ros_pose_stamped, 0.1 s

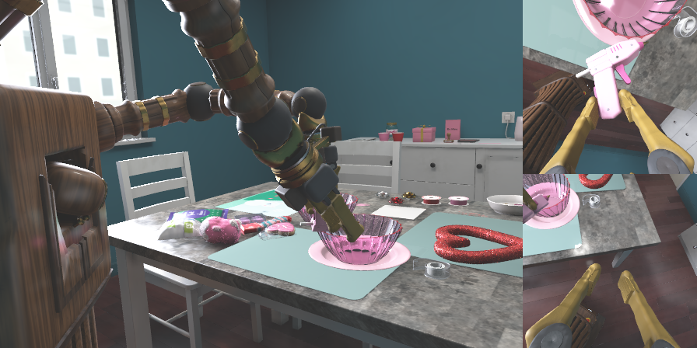R 534 -16 971, 56 27 -78, 36 -93 -7, 30. L 553 207 948, 7 -9 -99, 99 -13 9, 30. Camera 368 -593 1152, 8 98 -16, 99 -9 -5
right_pose: {position: {x: 0.5340, y: -0.0160, z: 0.9708}, orientation: {x: -0.930, y: -0.160, z: -0.318, w: 0.092}}
right_gripper: {position: 0.0300}
left_pose: {position: {x: 0.5526, y: 0.2070, z: 0.9477}, orientation: {x: 0.753, y: 0.655, z: -0.002, w: 0.058}}
left_gripper: {position: 0.0303}

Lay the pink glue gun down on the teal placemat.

right_pose: {position: {x: 0.5295, y: -0.0313, z: 0.9756}, orientation: {x: -0.923, y: -0.180, z: -0.334, w: 0.066}}
left_pose: {position: {x: 0.5118, y: 0.2536, z: 0.9438}, orientation: {x: 0.799, y: 0.598, z: 0.064, w: 0.021}}
left_gripper: {position: 0.0001}
